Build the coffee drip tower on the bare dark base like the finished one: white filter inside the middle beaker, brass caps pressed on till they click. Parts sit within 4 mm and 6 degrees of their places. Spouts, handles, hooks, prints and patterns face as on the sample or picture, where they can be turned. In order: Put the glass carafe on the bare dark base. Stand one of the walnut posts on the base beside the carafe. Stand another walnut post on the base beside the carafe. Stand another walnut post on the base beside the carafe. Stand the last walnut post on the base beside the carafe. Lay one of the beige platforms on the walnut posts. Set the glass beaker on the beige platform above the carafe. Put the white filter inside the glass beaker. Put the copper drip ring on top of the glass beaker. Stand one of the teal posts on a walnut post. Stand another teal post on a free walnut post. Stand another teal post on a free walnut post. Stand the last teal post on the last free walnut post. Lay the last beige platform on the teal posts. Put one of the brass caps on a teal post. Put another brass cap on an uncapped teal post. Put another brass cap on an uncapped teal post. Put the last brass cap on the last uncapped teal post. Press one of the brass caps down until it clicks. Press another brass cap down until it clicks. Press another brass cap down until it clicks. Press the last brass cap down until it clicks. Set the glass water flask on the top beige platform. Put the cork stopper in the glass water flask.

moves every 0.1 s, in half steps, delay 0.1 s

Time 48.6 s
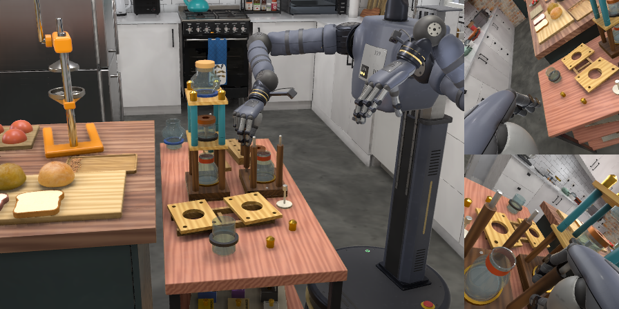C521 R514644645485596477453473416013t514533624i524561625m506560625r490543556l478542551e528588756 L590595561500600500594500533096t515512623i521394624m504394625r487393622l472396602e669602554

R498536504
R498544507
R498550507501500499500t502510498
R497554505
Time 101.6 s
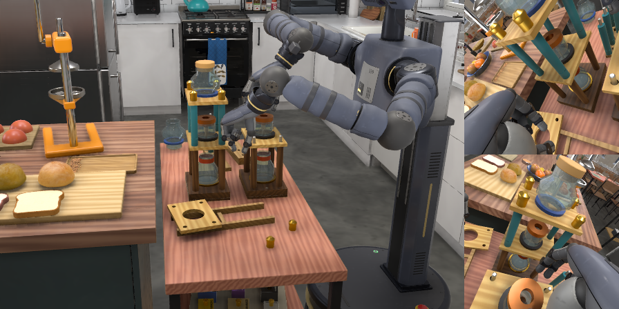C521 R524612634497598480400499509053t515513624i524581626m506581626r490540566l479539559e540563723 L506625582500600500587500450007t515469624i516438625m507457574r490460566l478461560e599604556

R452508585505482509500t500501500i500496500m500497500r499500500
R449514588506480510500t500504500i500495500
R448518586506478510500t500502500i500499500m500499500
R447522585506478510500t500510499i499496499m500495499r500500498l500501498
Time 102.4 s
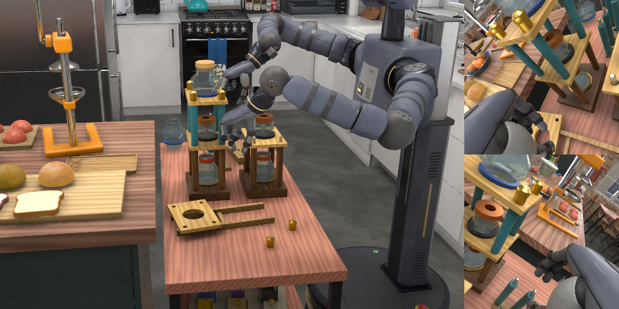C521 R501619672488598485404484478034t515523624i524572625m506572625r490540565l479539559e539571766 L506625583500600500587500450007t515469624i516438625m507457574r490460566l478461560e599604556

R447528582506478510500
R448530581505478512500m500501500
R456530568505478512500
R469530552506480510500
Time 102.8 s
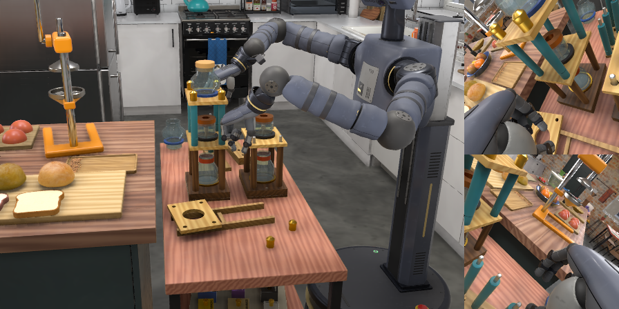C521 R488625690482597487411478461040t515520625i524574625m506574625r490540566l479539559e546578783 L506625583500600500587500450007t515469624i516438625m507457574r490460566l478461560e599604556

R484526527504486507500
R494522508501492504500
R500514500
R500504500
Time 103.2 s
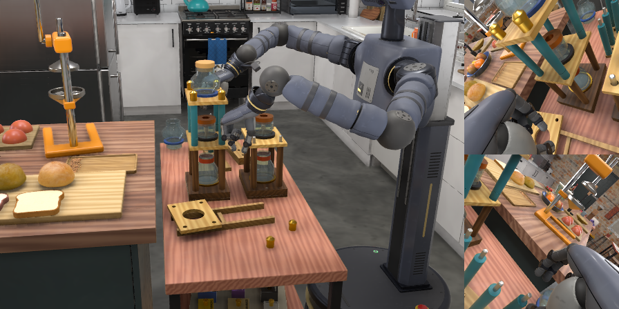C521 R484631698477597487417474450040t515520625i524574625m506574625r490540566l479539559e549583789 L506625583500600500587500450007t515469624i516438625m507457574r490460566l478461560e599604556

R500500500
hold
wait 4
R500500497
hold
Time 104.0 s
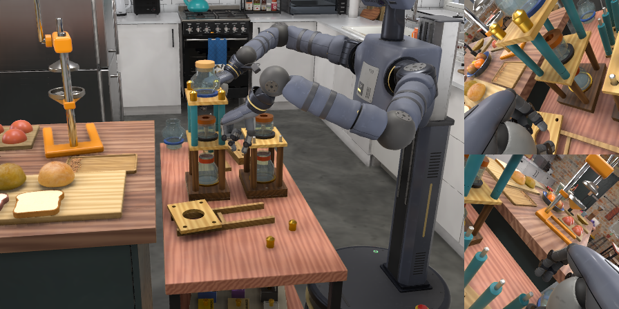C521 R484632697477597487417474450040t515520625i524574625m506574625r490540566l479539559e549583789 L506625583500600500587500450007t515469624i516438625m507457574r490460566l478461560e599604556

R500500500
hold
R501512501t500506500i500496500m500495500
R501536501e496510496
R501558501501500499500t500506500i500496500m500495500
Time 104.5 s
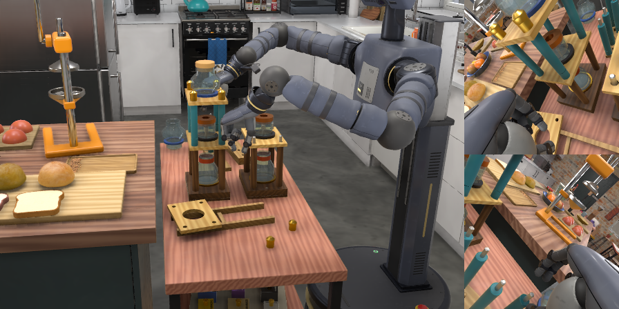C521 R484632697477597487417474450040t515520625i524574625m506574625r490540566l479539559e549584789 L506625583500600500587500450007t515469624i516438625m507457574r490460566l478461560e599604556

R500566500t500505500i500496500m500495500
R500568500t500505500i500496500m500495500
R500564500t500505500i500496500m500495500
R500552500t500505500i500496500m500495500
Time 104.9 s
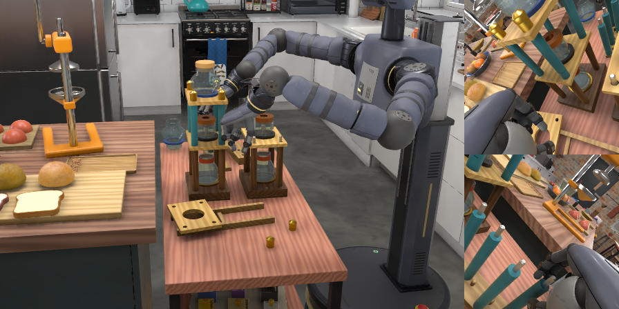C521 R484647697478597488417475450024t515528625i524568625m506566625r490540566l479539559e547589788 L506625583500600500587500450007t515469624i516438625m507457574r490460566l478461560e599604556

R500536500t500505500i500496500m500495500
R500520500t500505500i500495500m500495500
R500508500t499500500i500495500m500499500
Rt500505498i500499499m500498499
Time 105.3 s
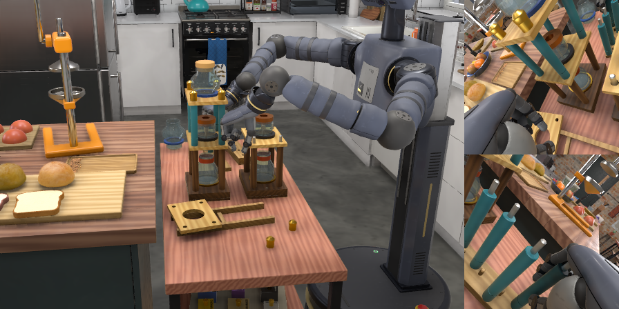C521 R484655697478597488417475450015t515533625i524563625m506561626r490540566l479539559e547594787 L506625583500600500587500450007t515469624i516438625m507457574r490460566l478461560e599604556

Rt501509497i499498499m500497498r500500498l500501498
Rt502513495i499496498m500495497r500500497l501500497
Rt501512497l501500497
R501492501t501511497r500500497l501501497
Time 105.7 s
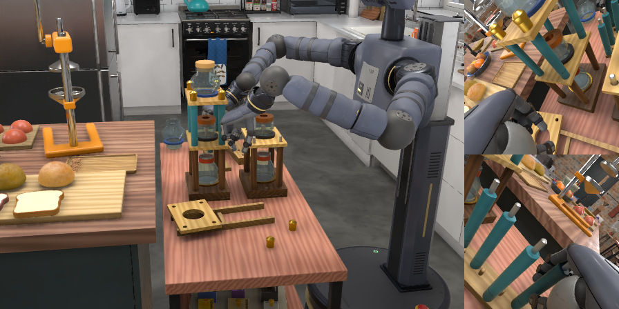C521 R484655697478597488417475450013t515534624i524563625m506561625r490540564l479539558e547594787 L506625583500600500587500450007t515469624i516438625m507457574r490460566l478461560e599604556

R500476500r500500497l501501498
R499458499m500494498l500500498
R499444499i499495499r500500497l500500498
R496430490e500456497
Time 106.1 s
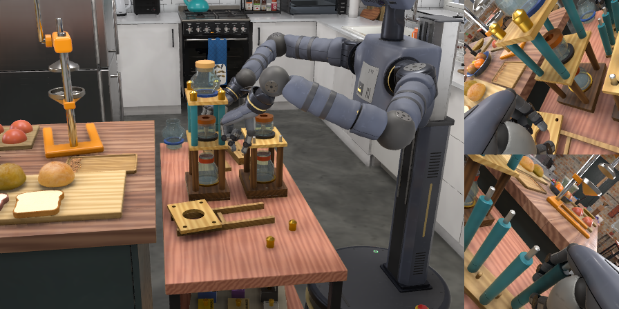C521 R484651697478597488417475450013t515534624i524563625m506561625r490540561l479540555e547592788 L506625583500600500587500450007t515469624i516438625m507457574r490460566l478461560e599604556

R490416477r500501497l500501498
R490410461
R495410449
R506416441r500501499l500501499
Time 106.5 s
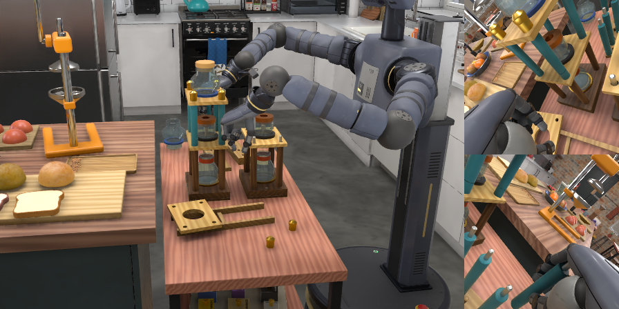C521 R482633693478597488417475450013t515534624i524563625m507561625r490541558l478541552e546582784 L506625583500600500587500450007t515469624i516438625m507457574r490460566l478461560e599604556

R521424433
R538434429
R552442429t502510497r500501499
R561450430e493456450
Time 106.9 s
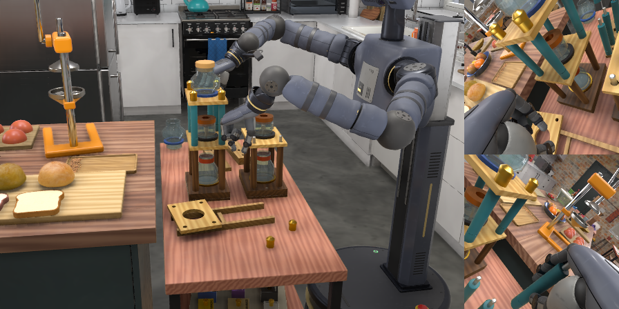C521 R486616678478597488417475450013t515534624i524563625m507561625r490542557l478542551e542573774 L506625583500600500587500450007t515469624i516438625m507457574r490460566l478461560e599604556

R564456430
R564456430
R564458427
R562460426
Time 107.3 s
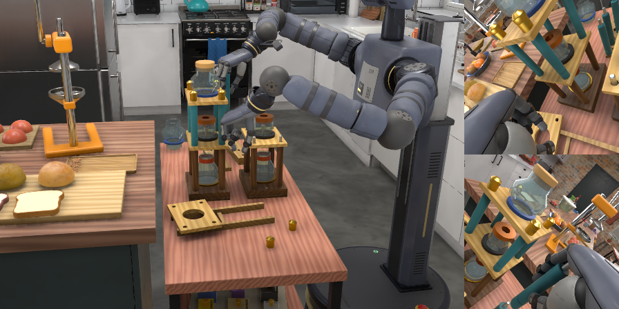C521 R500606662478597488417475450013t516534624i524563625m507561625r490542556l478542551e540564761 L506625583500600500587500450007t515469624i516438625m507457574r490460566l478461560e599604556

R562462426
R564468424
R564474422
R564482422
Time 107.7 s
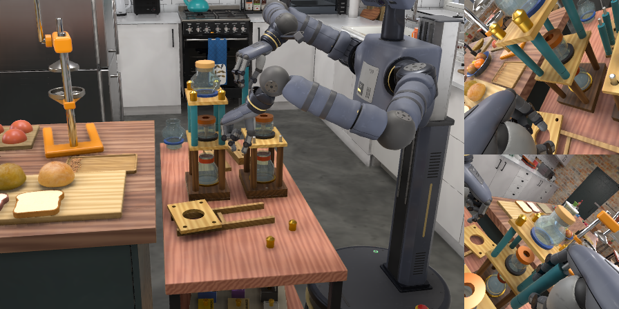C521 R514597646478597488417475450013t516534624i524563625m507561625r490542556l478542551e541557745 L506625583500600500587500450007t515469624i516438625m507457574r490460566l478461560e599604556

R564492419
R566506420
R564520424
R552532441499500501500
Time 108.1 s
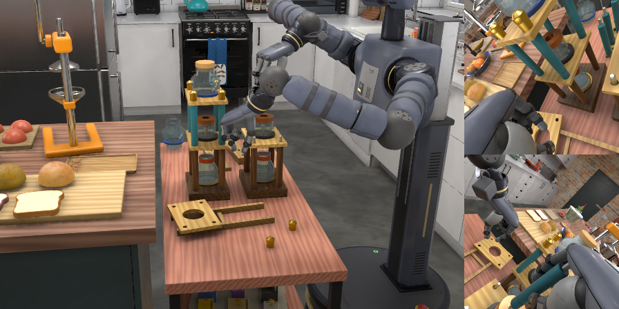C521 R529596628478597488417475450013t516534624i524563625m507560625r490542556l478542551e545553726 L506625583500600500587500450007t515469624i516438625m507457574r490460566l478461560e599604556

R533544462
R515544481
R504536496e488532487
R501524501e485534495
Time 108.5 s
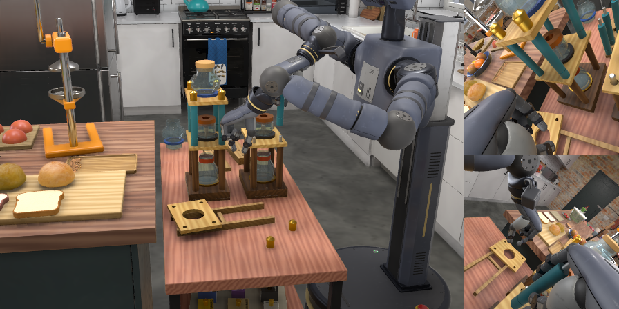C521 R537604618477597488417474450013t516534624i524563625m507560625r490542556l478542551e547555714 L506625582500600500587500450007t515469624i516438625m507457574r490460566l478461560e599604556

Re492518499
hold
Rt500510497m499495498r499501499
hold
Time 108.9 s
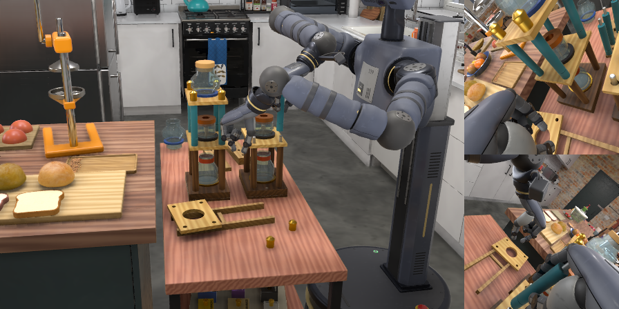C521 R537608618477597488417474450013t516534624i524563625m507560625r490542556l478542551e545559714 L506625582500600500587500450007t515469624i516438625m507457574r490460566l478461560e599604556

R500502500501500499500
R501508501
R504512502503500500500
R504514502
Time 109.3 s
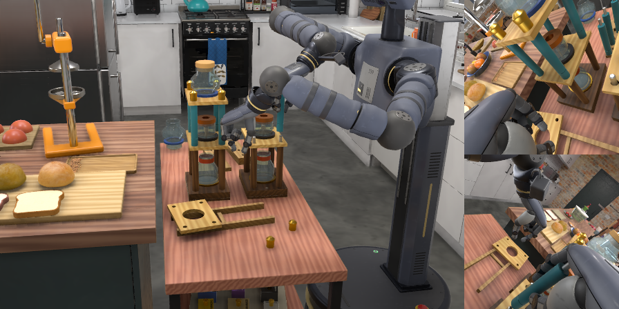C521 R537608618478597488417475450013t515534624i524563625m506561625r490543556l478542551e544560714 L506625583500600500587500450007t515469624i516438625m507457574r490460566l478461560e599604556

R503514500
R500514500
R500512500
R501508501
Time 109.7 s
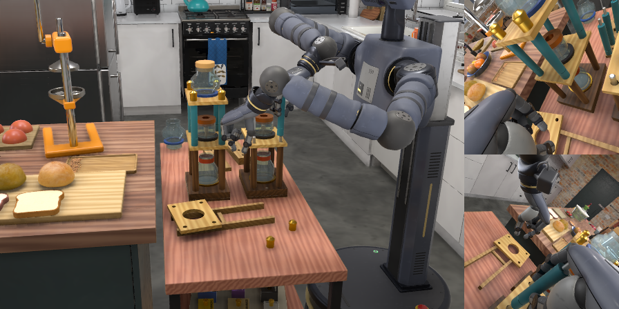C521 R538612618478597489417475450013t515534624i524563625m506561625r490543556l478542551e544561713 L506625582500600500587500450007t515469624i516438625m507457574r490460566l478461560e599604556

R501506501
hold
hold
R500514500e495514497
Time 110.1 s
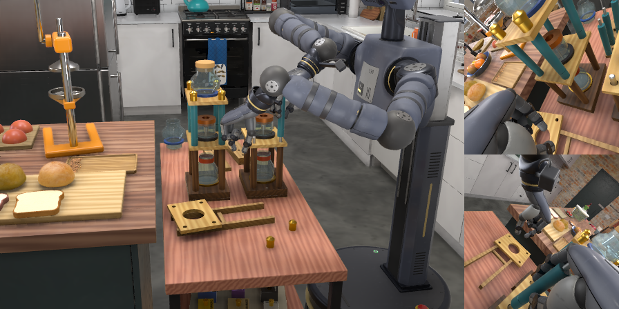C521 R538612618478597489417475450013t515534624i524563625m506561625r490543556l478542551e544561713 L506625583500600500587500450007t515469624i516438625m507457574r490460566l478461560e599604556

R499524501e489528497
R499532501e486538496
R499540501i499494498e489534497
R499542501e490534495
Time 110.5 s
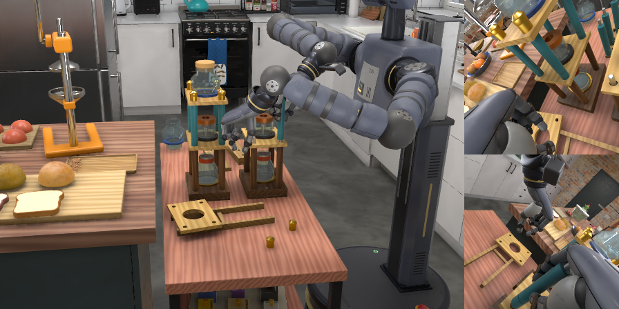C521 R538615618477597489417475450012t515535624i524563625m506560625r490543556l478542551e542565713 L507625583500600500587500450007t515469624i516438625m507457574r490460566l478461560e599603556

R499540501e490536495
R499540501e490538495
R496542501e492534497
R494542500e493528498
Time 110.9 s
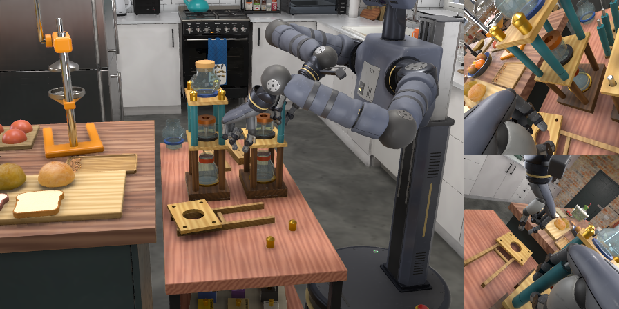C521 R538618619477596488417474450012t515536624i524564625m506561625r490543556l478542551e541571712 L507624583499600500587500450007t515469624i516438625m507457574r490460566l478461560e599604556

hold
hold
R499520499t501507498i499496499m500496499
R501502499t500502500i500499500m500499500
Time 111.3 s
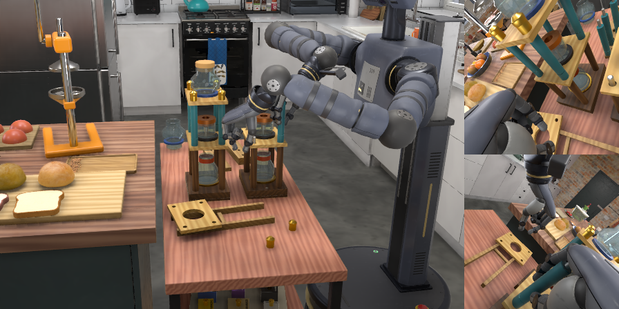C521 R538618619477596488417474450012t515536624i524564625m506561625r490543556l478542551e540572712 L507624583499600500587500450007t515469624i516438625m507457574r490460566l478461560e599604556

R500498497t500499500i500501500m500501500
R501496499t500498500i500502500m500502500
R503480500t500497500i500503500m500503500
R503462500t500496500i500504500m500504500
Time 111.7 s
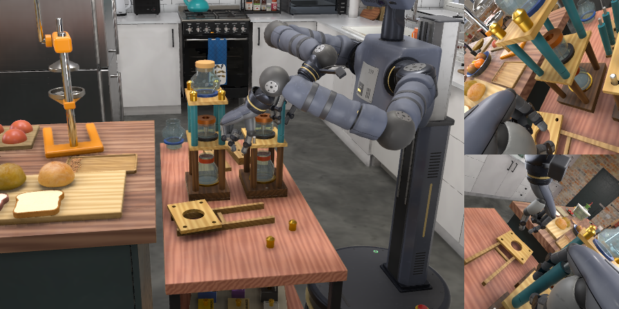C521 R538617618478597489417476450016t515534624i524566625m506563626r490543556l478542551e541571712 L506625582500600500587500450007t515469624i516438625m507457574r490460566l478461560e599604556

R501446501t500488500i500510500m500512499r500498504l501498502
R500434500t500488500i500506500r500499504l500499503e514456506
R500430500m501507500r500498507l501498506e522442507
R500434503r500500504e525438510
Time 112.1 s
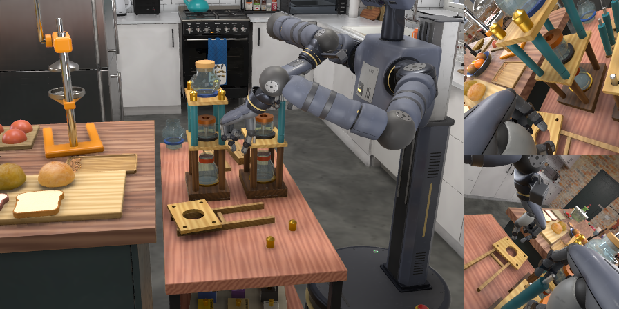C521 R538604618478597489417475450037t515522624i524574625m506574625r490541559l478540554e543564713 L506625582500600500587500450007t515469624i516438625m507457574r490460566l478461560e599604556

R497452505t500498500r500500503l500500503e522448513
R491470514500502500500m500499500r500500502l500500502e512468516
R477494534500504500500r500500502
R461512556500506500500r500500502
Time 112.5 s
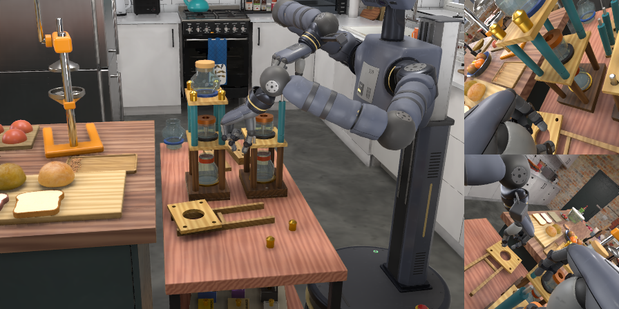C521 R537594620477597490417475451040t515520624i524574625m506575625r490541564l478539558e547554716 L507625582500600500587500450007t515469624i516438625m507457574r490460566l478461560e599604556

R450526574499506499500l501500501
R447532582499504499500r500499501
R445536583500504500500e470540580
R446538580501506501500
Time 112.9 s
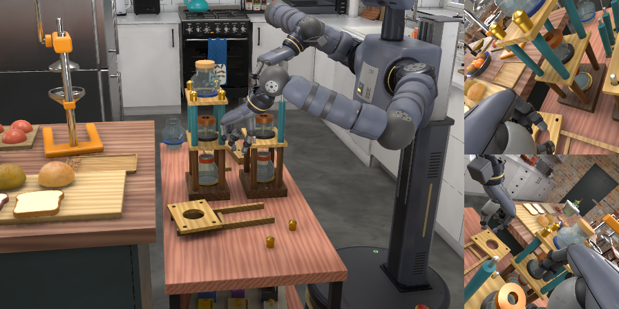C521 R526600637478597490415475454040t515520624i524574625m506574625r490541566l479539559e542556731 L506625583500600500587500450007t515469624i516438625m507457574r490460566l478461560e599604556

R446540580500506500500
R447540582500504500500
R445540583500504500500
R447542582500506500500
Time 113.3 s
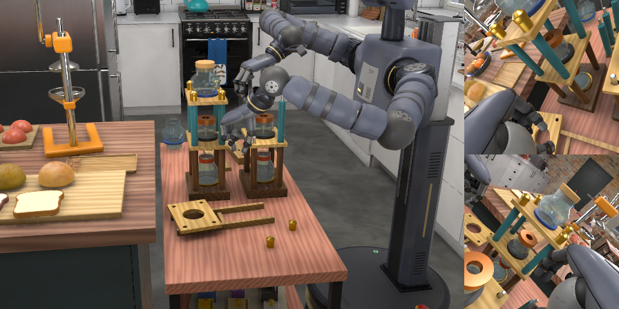C521 R514609655477597491413475457040t515520624i524574625m506574625r490540566l479539559e538565749 L506625582500600500587500450007t515469624i516438625m507457574r490460566l478461560e599604556

R446542580500506500500
R447542579500506500500
R448542581
R447542579500504500500
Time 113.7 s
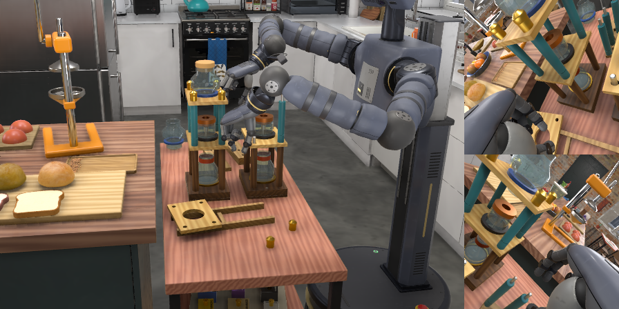C521 R502619673477597491411475461040t515520624i524574625m506574625r490540566l479539559e539573766 L506625582500600500587500450007t515469624i516438625m507457574r490460566l478461560e599604556

R453544571500506500500
R464544556499506501500
R480540531
R491532511500502500500
